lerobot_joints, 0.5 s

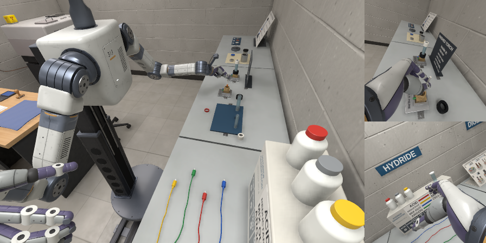R joints -20 28 96 129 91 -81 47, 262 -539 1273, 82 45 -35, 54 -82 21, 96, tips 15 -12 123, 21 106 124, 4 106 125, -13 107 122, -28 104 102. L joints 14 36 -16 100 -15 -69 127, 630 426 980, 80 -4 -60, -7 -100 -3, 0, tips 15 -38 125, 16 -55 126, 7 -44 66, -10 -41 60, -21 -40 54. Torso joints 798. Base. Camera 464 -655 1513, -11 75 -65, 99 9 -6
{"right_j1.pos": -19.7, "right_j2.pos": 28.4, "right_j3.pos": 95.6, "right_j4.pos": 128.6, "right_j5.pos": 90.7, "right_j6.pos": -81.3, "right_j7.pos": 46.7, "right_grip.pos": 100, "right_thumb_x.pos": 14.9, "right_thumb_y.pos": -12.0, "right_thumb_z.pos": 123.1, "right_index_x.pos": 21.1, "right_index_y.pos": 105.6, "right_index_z.pos": 124.2, "right_middle_x.pos": 3.9, "right_middle_y.pos": 106.3, "right_middle_z.pos": 125.3, "right_ring_x.pos": -12.5, "right_ring_y.pos": 106.7, "right_ring_z.pos": 121.6, "right_little_x.pos": -28.1, "right_little_y.pos": 104.4, "right_little_z.pos": 102.2, "left_j1.pos": 13.8, "left_j2.pos": 35.9, "left_j3.pos": -15.6, "left_j4.pos": 99.5, "left_j5.pos": -15.0, "left_j6.pos": -69.1, "left_j7.pos": 127.3, "left_grip.pos": 0, "left_thumb_x.pos": 15.2, "left_thumb_y.pos": -38.3, "left_thumb_z.pos": 124.6, "left_index_x.pos": 16.1, "left_index_y.pos": -54.7, "left_index_z.pos": 126.1, "left_middle_x.pos": 6.6, "left_middle_y.pos": -43.9, "left_middle_z.pos": 66.4, "left_ring_x.pos": -9.6, "left_ring_y.pos": -41.4, "left_ring_z.pos": 60.0, "left_little_x.pos": -21.4, "left_little_y.pos": -40.3, "left_little_z.pos": 54.1, "t1.pos": 798.3, "forward.pos": 0.0, "left.pos": 0.0, "turn_left.pos": 0.0}

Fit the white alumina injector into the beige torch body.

{"right_j1.pos": -19.7, "right_j2.pos": 28.4, "right_j3.pos": 95.6, "right_j4.pos": 128.6, "right_j5.pos": 90.7, "right_j6.pos": -81.3, "right_j7.pos": 46.7, "right_grip.pos": 100, "right_thumb_x.pos": 14.9, "right_thumb_y.pos": -12.0, "right_thumb_z.pos": 123.1, "right_index_x.pos": 21.1, "right_index_y.pos": 105.6, "right_index_z.pos": 124.3, "right_middle_x.pos": 3.9, "right_middle_y.pos": 106.3, "right_middle_z.pos": 125.3, "right_ring_x.pos": -12.6, "right_ring_y.pos": 106.7, "right_ring_z.pos": 121.6, "right_little_x.pos": -28.1, "right_little_y.pos": 104.4, "right_little_z.pos": 102.2, "left_j1.pos": 12.7, "left_j2.pos": 35.2, "left_j3.pos": -16.6, "left_j4.pos": 97.1, "left_j5.pos": -17.3, "left_j6.pos": -66.3, "left_j7.pos": 129.9, "left_grip.pos": 0, "left_thumb_x.pos": 16.1, "left_thumb_y.pos": -45.5, "left_thumb_z.pos": 122.6, "left_index_x.pos": 17.2, "left_index_y.pos": -47.5, "left_index_z.pos": 123.9, "left_middle_x.pos": 6.6, "left_middle_y.pos": -43.9, "left_middle_z.pos": 66.3, "left_ring_x.pos": -9.6, "left_ring_y.pos": -41.5, "left_ring_z.pos": 59.9, "left_little_x.pos": -21.1, "left_little_y.pos": -40.3, "left_little_z.pos": 54.0, "t1.pos": 798.0, "forward.pos": 0.0, "left.pos": 0.0, "turn_left.pos": 0.0}
